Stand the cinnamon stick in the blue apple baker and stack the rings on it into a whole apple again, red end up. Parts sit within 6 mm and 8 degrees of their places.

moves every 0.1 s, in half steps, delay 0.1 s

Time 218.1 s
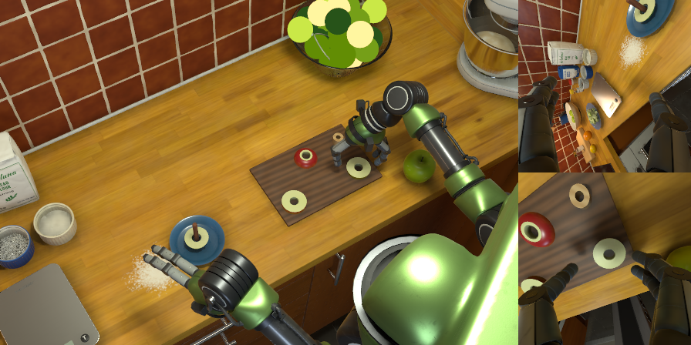C559 R570846467499600500599501515076t500452645i512546647m488546647e630792394 L472807373437563546550578463126t500575645i512426647m488426647e562792307

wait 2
R502500498
hold
R502502498t500505500i500496500m500495500
R502508498
R502518498t500505500i500496500m500495500
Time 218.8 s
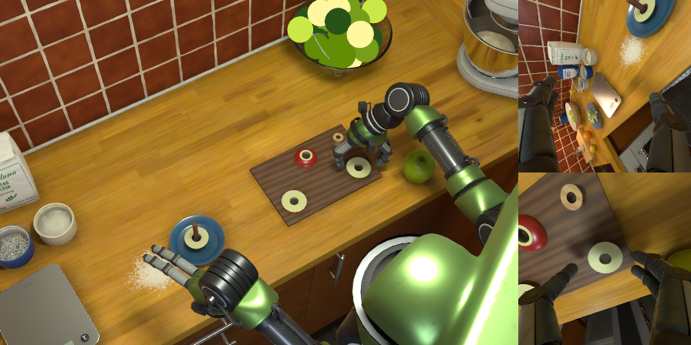C559 R571848467500600500599500515075t500453645i512546647m488545647e630792394 L472807373437562546550578463126t500575645i512426647m488426647e562792307

R502528498t500505500i500495500m500495500
R502532498t500505500i500495500m500495500
R502528500t500505500i500495500m500495500
R502520500t500505500i500495500m500495500
Rt500505500i500495500m500495500
